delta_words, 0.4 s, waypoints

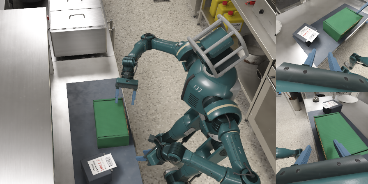R 8 1400 1195, -8 62 -78, -98 -17 -4, 74. L 92 1342 841, -60 72 35, 64 17 75, 40. Base. Camera 1525, 4 74 67, 100 -5 0

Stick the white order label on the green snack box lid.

R right 0 L left 36 down 21 away 14 tipnear 18 tipleft 2 close 2 B500500500
